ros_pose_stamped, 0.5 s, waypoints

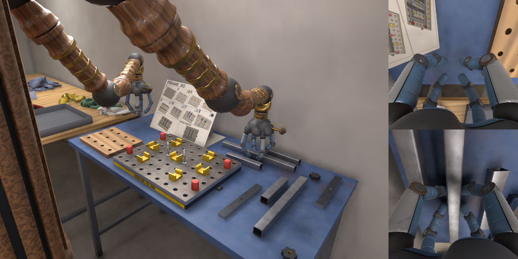R 835 -166 874, 0 0 -100, -72 70 0, 47, tips 0 -32 179, 34 1 179, 1 35 179, -30 -1 179. L 681 512 961, 0 0 -100, -71 -71 0, 42, tips 0 31 179, 31 0 179, 0 -30 179, -31 0 179. Base. Camera -163 -663 1454, 69 61 -39, 67 -74 1
right_pose: {position: {x: 0.8351, y: -0.1657, z: 0.8744}, orientation: {x: -0.390, y: 0.921, z: -0.002, w: 0.001}}
right_gripper: {position: 0.0470}
right_thumb: {thumb_x: 0.0000, thumb_y: -0.0320, thumb_z: 0.1787}
right_index: {index_x: 0.0345, index_y: 0.0008, index_z: 0.1787}
right_middle: {middle_x: 0.0009, middle_y: 0.0346, middle_z: 0.1787}
right_ring: {ring_x: -0.0303, ring_y: -0.0005, ring_z: 0.1794}
left_pose: {position: {x: 0.6809, y: 0.5122, z: 0.9613}, orientation: {x: 0.924, y: -0.382, z: 0.002, w: 0.001}}
left_gripper: {position: 0.0416}
left_thumb: {thumb_x: 0.0000, thumb_y: 0.0309, thumb_z: 0.1791}
left_index: {index_x: 0.0309, index_y: 0.0001, index_z: 0.1790}
left_middle: {middle_x: -0.0003, middle_y: -0.0303, middle_z: 0.1792}
left_ring: {ring_x: -0.0310, ring_y: -0.0002, ring_z: 0.1787}
base: {forward: 0.0000, left: 0.0000, turn_left: 0.000}

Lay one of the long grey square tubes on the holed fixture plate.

right_pose: {position: {x: 0.8345, y: -0.1652, z: 0.8812}, orientation: {x: -0.390, y: 0.921, z: -0.002, w: 0.001}}
right_gripper: {position: 0.0227}
right_thumb: {thumb_x: 0.0000, thumb_y: -0.0170, thumb_z: 0.1722}
right_index: {index_x: 0.0118, index_y: -0.0014, index_z: 0.1697}
right_middle: {middle_x: -0.0014, middle_y: 0.0120, middle_z: 0.1697}
right_ring: {ring_x: -0.0120, ring_y: 0.0020, ring_z: 0.1699}
left_pose: {position: {x: 0.6808, y: 0.5121, z: 0.9614}, orientation: {x: 0.924, y: -0.382, z: 0.002, w: 0.001}}
left_gripper: {position: 0.0421}
left_thumb: {thumb_x: 0.0000, thumb_y: 0.0310, thumb_z: 0.1791}
left_index: {index_x: 0.0310, index_y: 0.0001, index_z: 0.1790}
left_middle: {middle_x: -0.0003, middle_y: -0.0304, middle_z: 0.1792}
left_ring: {ring_x: -0.0311, ring_y: -0.0002, ring_z: 0.1787}
